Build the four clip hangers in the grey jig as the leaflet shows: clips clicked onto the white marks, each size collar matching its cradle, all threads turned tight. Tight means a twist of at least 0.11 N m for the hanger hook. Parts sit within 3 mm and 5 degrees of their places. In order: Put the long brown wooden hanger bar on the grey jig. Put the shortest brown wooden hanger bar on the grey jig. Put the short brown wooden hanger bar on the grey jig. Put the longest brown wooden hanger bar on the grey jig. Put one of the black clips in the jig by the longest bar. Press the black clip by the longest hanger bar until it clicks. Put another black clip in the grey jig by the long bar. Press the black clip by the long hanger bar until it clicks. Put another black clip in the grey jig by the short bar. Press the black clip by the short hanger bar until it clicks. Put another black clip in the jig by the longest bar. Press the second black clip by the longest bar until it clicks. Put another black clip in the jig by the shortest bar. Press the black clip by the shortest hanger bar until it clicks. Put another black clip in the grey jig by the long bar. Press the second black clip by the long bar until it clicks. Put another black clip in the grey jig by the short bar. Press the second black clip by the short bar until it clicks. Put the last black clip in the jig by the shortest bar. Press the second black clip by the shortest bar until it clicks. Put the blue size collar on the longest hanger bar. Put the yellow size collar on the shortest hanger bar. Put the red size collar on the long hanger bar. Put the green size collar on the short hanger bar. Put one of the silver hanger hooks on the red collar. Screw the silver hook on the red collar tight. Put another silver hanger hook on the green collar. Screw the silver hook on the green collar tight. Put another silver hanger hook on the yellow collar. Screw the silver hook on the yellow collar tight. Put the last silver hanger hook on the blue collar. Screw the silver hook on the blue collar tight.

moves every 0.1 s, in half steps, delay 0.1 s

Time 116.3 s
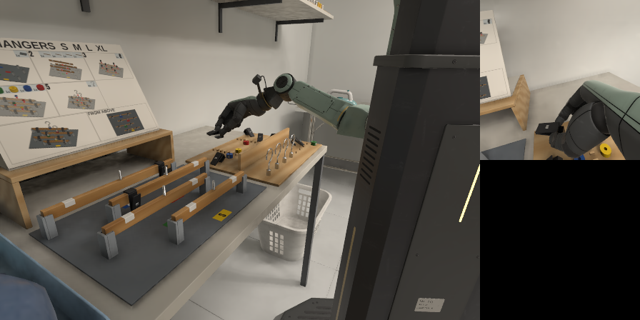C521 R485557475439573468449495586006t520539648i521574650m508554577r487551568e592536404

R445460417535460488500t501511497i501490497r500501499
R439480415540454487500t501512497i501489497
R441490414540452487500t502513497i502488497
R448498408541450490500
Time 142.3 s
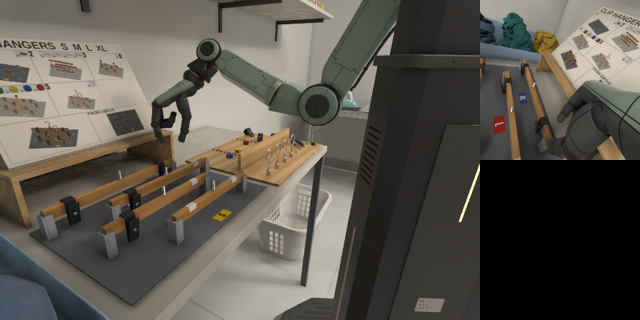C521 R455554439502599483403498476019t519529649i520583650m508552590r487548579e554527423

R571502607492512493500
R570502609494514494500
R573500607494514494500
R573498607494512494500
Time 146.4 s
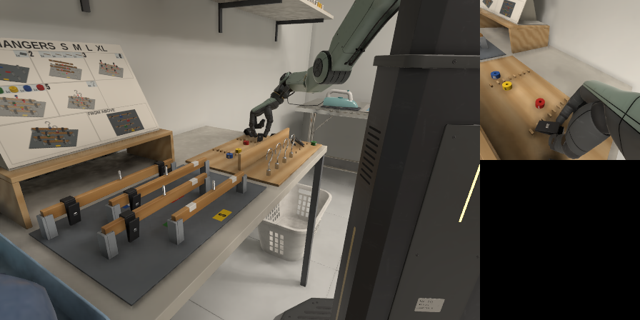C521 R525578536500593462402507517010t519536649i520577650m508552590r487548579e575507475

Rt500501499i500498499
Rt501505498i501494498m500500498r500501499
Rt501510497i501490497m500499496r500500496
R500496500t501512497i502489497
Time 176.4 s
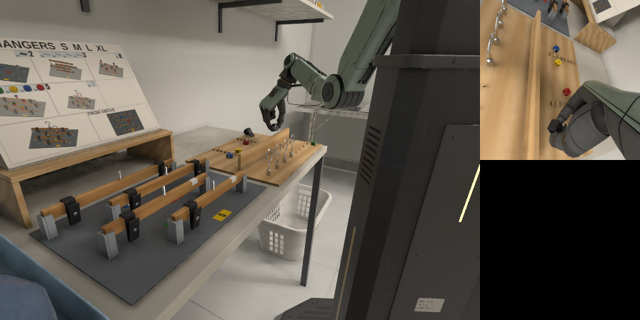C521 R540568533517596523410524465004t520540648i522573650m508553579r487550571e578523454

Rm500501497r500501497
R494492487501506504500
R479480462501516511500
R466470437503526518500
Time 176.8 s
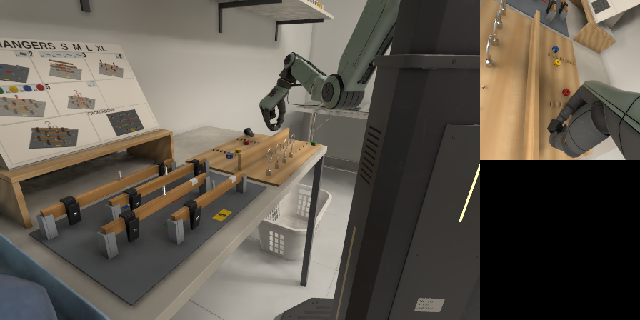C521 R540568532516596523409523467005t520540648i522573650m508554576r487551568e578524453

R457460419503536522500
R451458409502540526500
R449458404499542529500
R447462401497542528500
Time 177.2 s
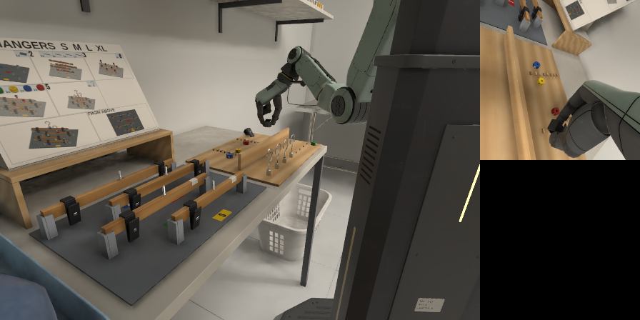C521 R530559516507597522401509491005t520540648i522573650m508554576r487551567e581531435

R448468399497542528500
R449472398497540530500
R451478396497540530500
R454484401495536528500
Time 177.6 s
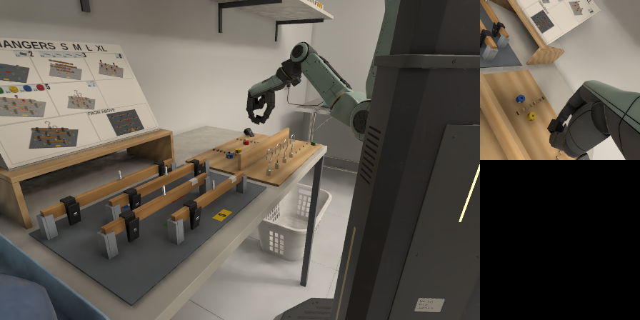C521 R520553497495598521402491519005t520540648i522573650m508554576r487551567e588536411

R460490414494530525500
R465494424495526523500
R470496430495524522500
R472498436494522519500
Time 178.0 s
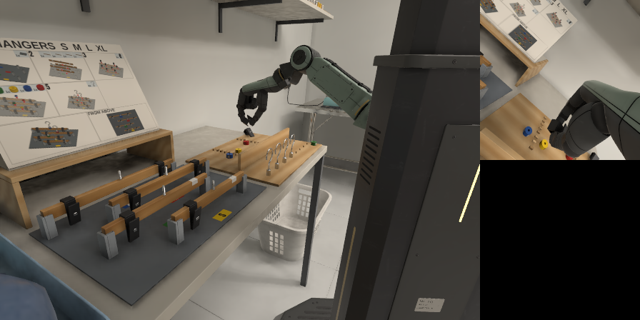C521 R508549474480596521416472546005t520540648i522573650m508554576r487551567e602535394

R475500442495520517500
R476502442495518515500
R476502442493516517500
R476502444493516517500
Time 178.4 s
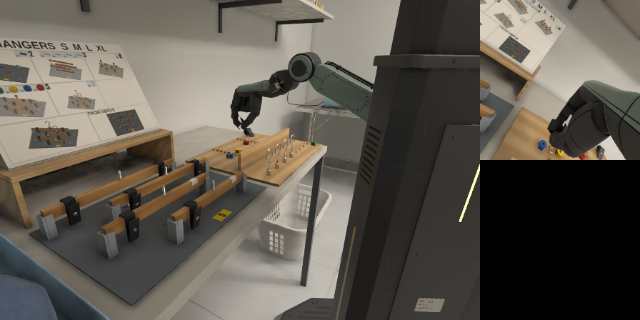C521 R502549461471593521429464560005t520540648i522573650m508554576r487551567e614532392

R476502444493518515500
R476502444493518515500
R474502443491518516500
R474502443490518518500
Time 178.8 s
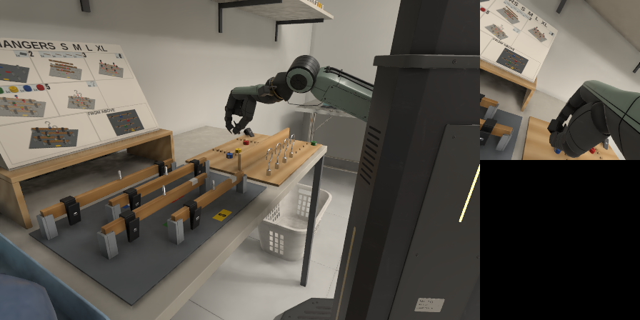C521 R497549450464591521440460570005t520540648i522573650m508554576r487551567e620532399

R476502444490518518500
R476502442489518515500
R476504438486524519500
R474508435484528524500
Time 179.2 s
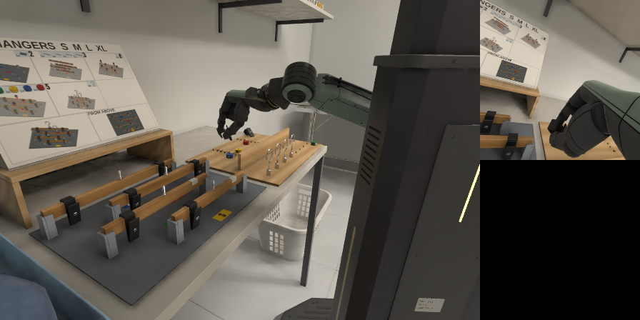C521 R491549436455587521458458581005t520540648i522573650m508554576r487551567e617533408

R475510433481530527500
R480512433476534530500
R481516433473536531500
R482518431469538532500
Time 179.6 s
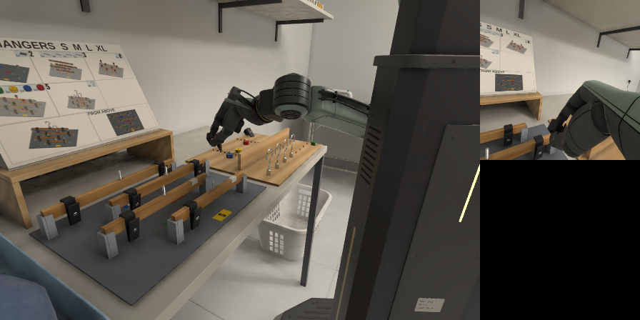C521 R485550421441578522488465593005t520540648i522573650m508554576r487551567e605535411

R480520431466538535500
R481528433463536537500
R485534443465530531500
R491522468478518516500
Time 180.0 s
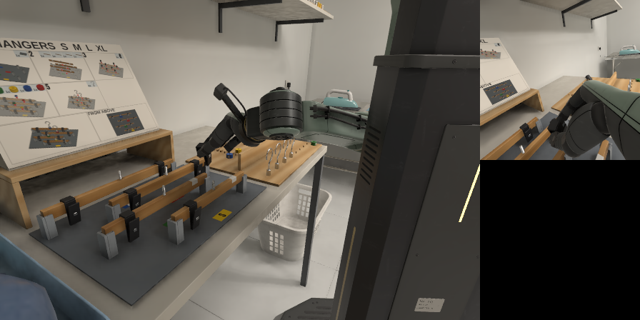C521 R481554406427564524522489597005t520540648i522573650m508554576r487551567e591536406

hold
hold
Rt502512497r500501500
hold
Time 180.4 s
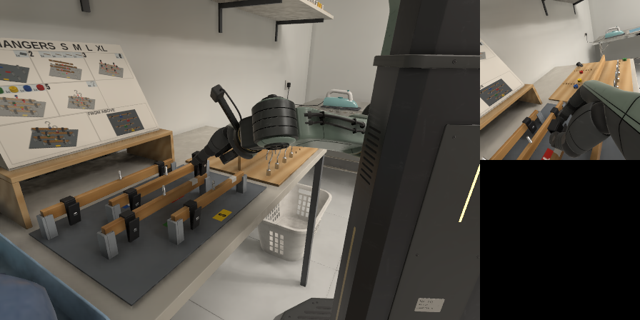C521 R479557402424561524530500595005t519540648i522573650m508554576r487551567e588536404

hold
B501500501
B501500504
R502500501 B502500506
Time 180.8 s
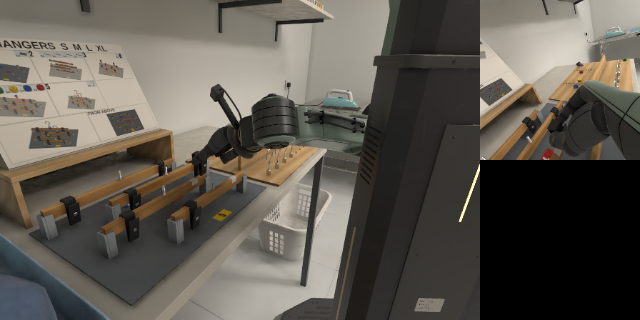C521 R479557402425561524530500595005t520540648i522573650m508554576r487552567e588536404

R502500501500502500500 B503500508
B503500510
R501500503500504500500 B503500512
R503500505500504500500 B504500514
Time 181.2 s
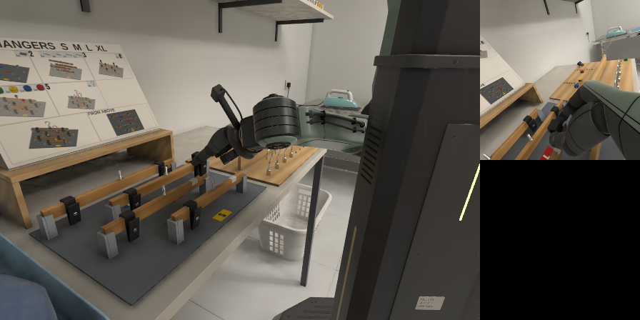C521 R479557401424561522528500596005t520540648i522573650m508554576r487552567e587536405

R502500507500504500500 B505500515
R501500509500506500500 B506500516
R503500511500506500500 B506500518
R503500511500506500500 B506500520
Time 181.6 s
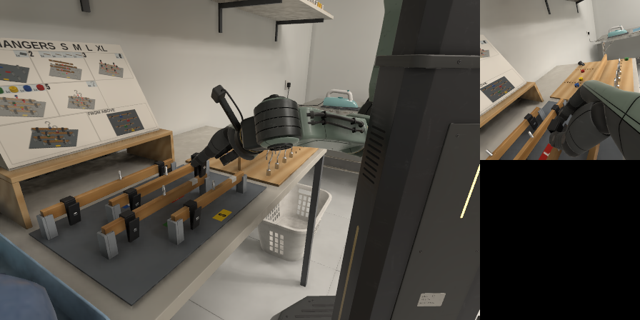C521 R479557399424561522528500596005t520540648i522573650m508554576r487552567e586536406

R503500511500506500500 B506500520
R504500514500508500500 B507500521
R503500518500508500500 B507500522
R503500518500508500500 B507500523
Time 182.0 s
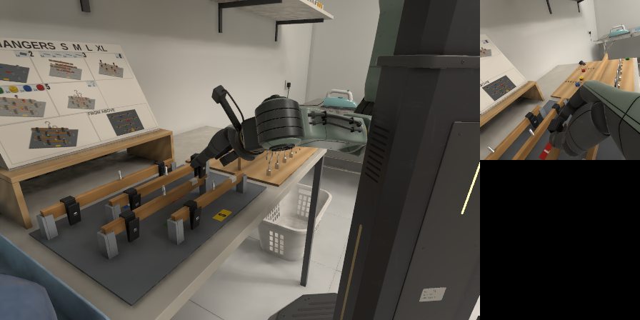C521 R479557398424561521527500596005t520540648i522573650m508554576r487552567e584536409

R503500516500510500500 B507500523
R505500516500510500500 B508500524
R505500518500508500500 B508500524
R504500520500508500500 B508500524
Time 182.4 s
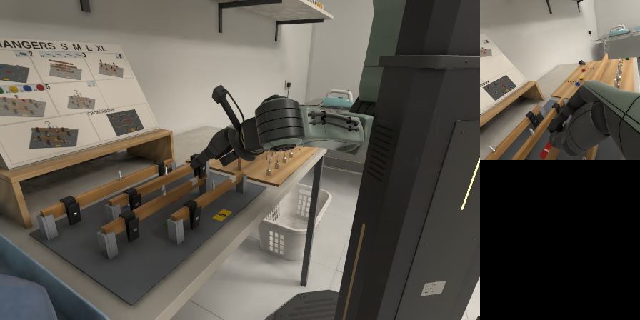C521 R479557397424561521526500596005t520540648i522573650m508554576r487552567e582536411

R504500520500510500500 B507500524
R504500520500510500500 B507500523
R502500520502510501500 B507500523
R502500520503510499500 B507500522
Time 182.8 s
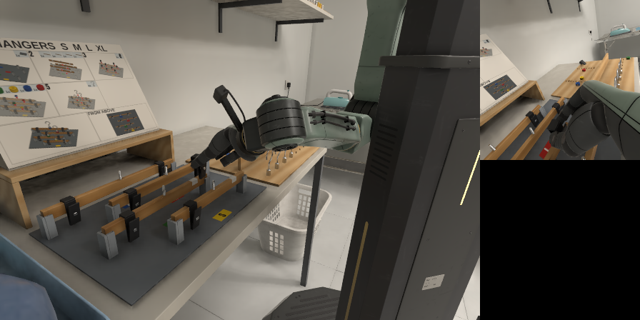C521 R480557397424561520526501597005t520540648i522573650m508554576r487552567e580536414

R504500520501510498500 B507500522
R504500520500508500500 B507500521
R503500518500508500500 B506500520
R503500518500508500500 B506500518
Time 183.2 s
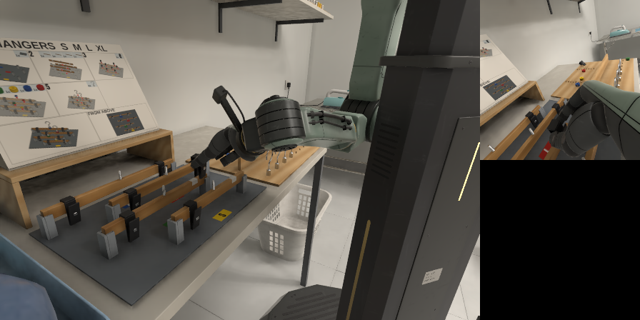C521 R480557398424561521526500597005t520540648i522573650m508554576r487552567e578536416

R503500518500508500500 B506500516
R502500520500508500500 B505500515
R503498518500508500500 B504500514
R502498513500506500500 B504500512
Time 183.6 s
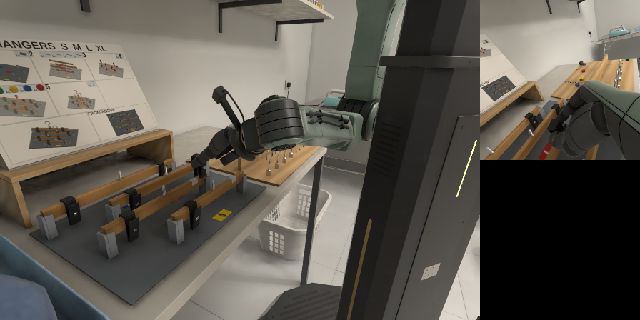C521 R480557399424561521527500596005t520540648i522573650m508554576r487552567e576536418

R500500513500506500500 B503500510
R502502513500506500500 B503500509
R501500511500504500500 B502500507
R501500509500504500500 B502500505
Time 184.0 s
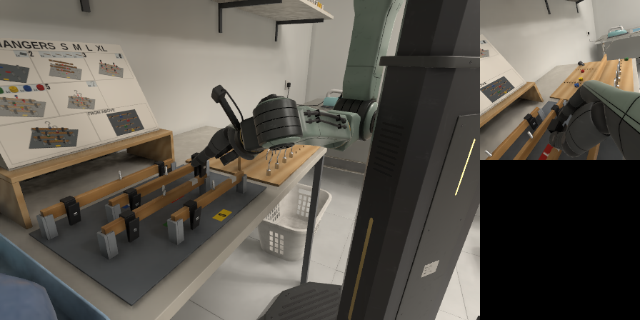C521 R480557400424561522528500596005t520540648i522573650m508554576r487552567e575536419

R501500509
R499500508
R498500506500502500500
R501498504
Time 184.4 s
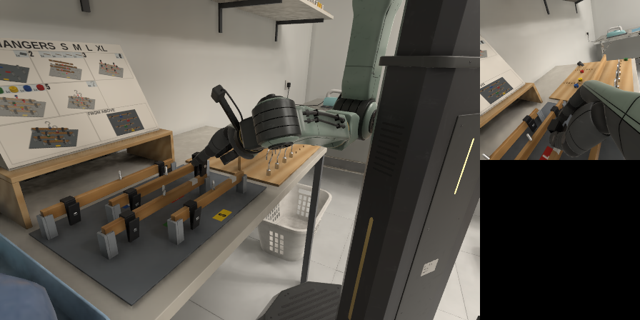C521 R480557401424562523529500596005t520540648i522573650m508554576r487552567e575536420

hold
R500500500
hold
hold
R495510490494506506500
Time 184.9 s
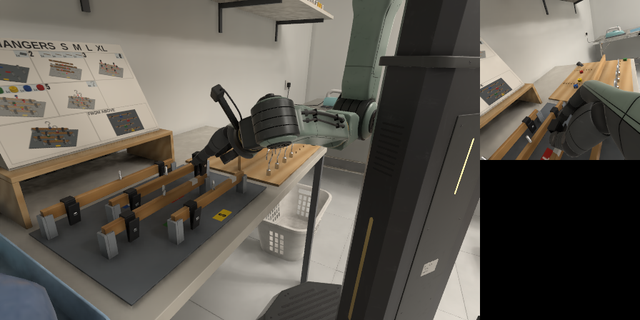C521 R480557402425561523530500595005t520540648i522573650m508554576r487552567e575536420

R491520482490510512500
R494534486493508508500
R499540496
R502528501
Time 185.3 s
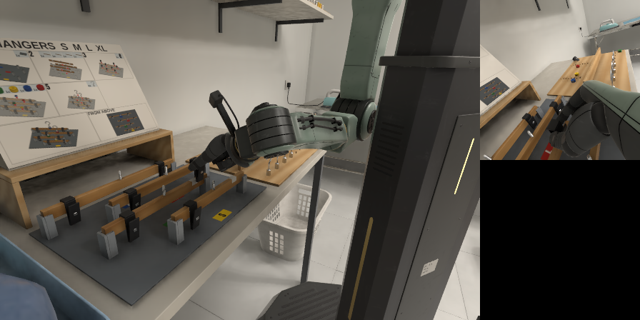C521 R478561399422558525534506594005t520540648i522573650m508554576r487552567e573536418

hold
hold
hold
R493504502
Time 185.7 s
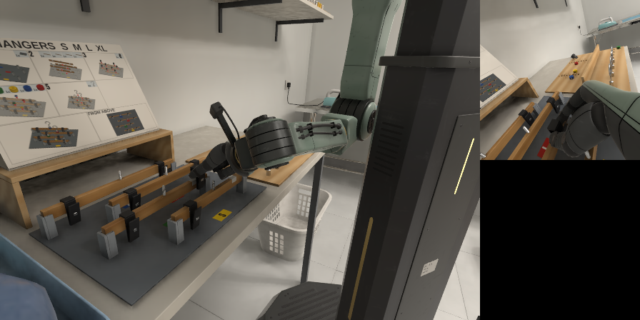C521 R478565399422558525535507594005t520540648i522573650m508554576r487552567e573536418

R487506502
R489508503499500497500
R493510502
R497512501
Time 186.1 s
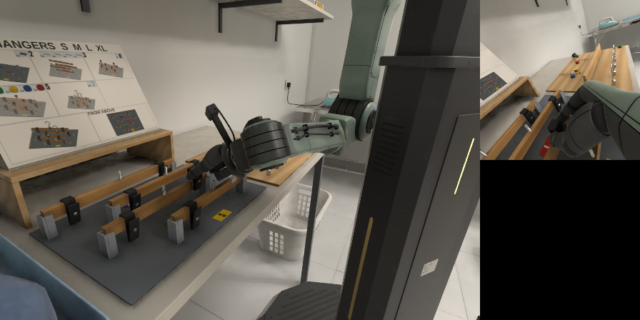C521 R476566400423559524535507594005t520540648i522573650m508554576r487552567e572536417

R500512500
hold
hold
R500504500
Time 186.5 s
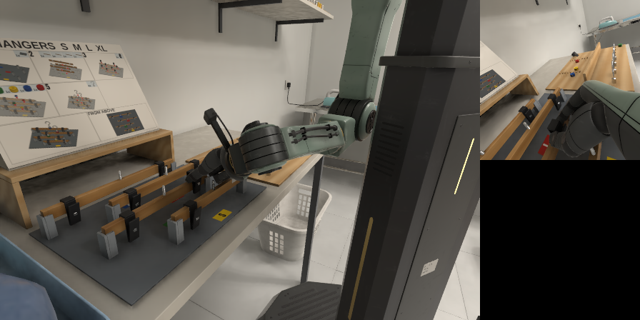C521 R476568400423559524535507594005t520540649i522573650m508554576r487552567e572535417

hold
R500500500
hold
hold
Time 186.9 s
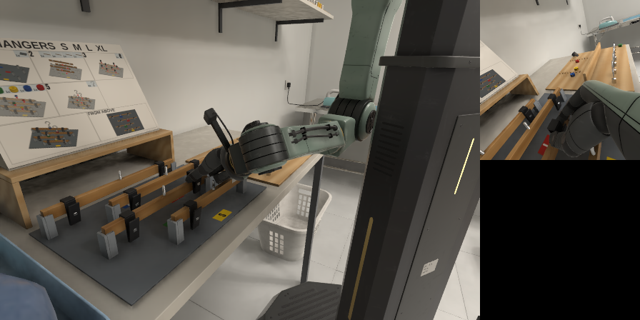C521 R476568400423559524535507594005t520540649i522573650m508554576r487552567e572535417

hold
Rt502510497i501492498
Rt501504499i500497499
Rt500499500i500501500
hold
